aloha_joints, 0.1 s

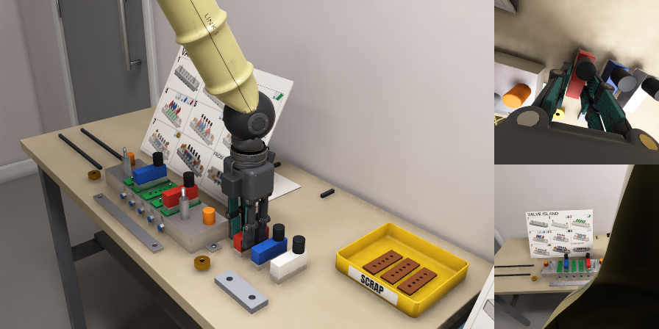R joints 146 20 -24 114 -4 -28 -20, 592 -529 43, 0 1 -100, -12 -99 -1, 26. Torso joints 605. Camera 17 -1045 570, 66 60 -45, 67 -74 0
[2.549, 0.352, -0.414, 1.988, -0.073, -0.485, -0.347, 0.23, 0.605]

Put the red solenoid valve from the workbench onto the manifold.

[2.549, 0.352, -0.414, 1.988, -0.074, -0.484, -0.347, 0.00, 0.605]
